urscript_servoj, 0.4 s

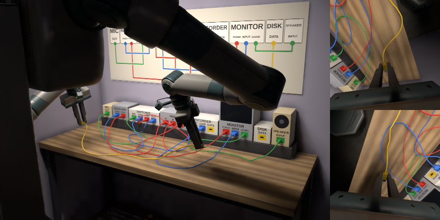R joints 56 26 -90 115 35 -95 150, 532 -88 104, 36 -11 -93, 83 49 27, 16. L joints -10 22 23 126 16 -103 76, 407 518 109, 28 25 -93, -96 11 -26, 16. Torso joints 924. Base. Camera -337 -777 515, 69 68 -24, 70 -72 -3
servoj([0.9808, 0.4509, -1.5691, 2.0001, 0.6059, -1.6642, 2.6179]) # right
rq_move(224) # right
servoj([-0.1778, 0.3907, 0.3960, 2.2000, 0.2710, -1.7941, 1.3263]) # left
rq_move(223) # left
set_torso([0.924])
set_base([0.000, 0.000, 0.0000])

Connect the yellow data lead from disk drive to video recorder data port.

servoj([1.0626, 0.5300, -1.5800, 1.9409, 0.6942, -1.4881, 2.3242]) # right
rq_move(255) # right
servoj([-0.0042, 0.3790, 0.1481, 2.2409, 0.2330, -1.9351, 1.3000]) # left
rq_move(255) # left
set_torso([0.923])
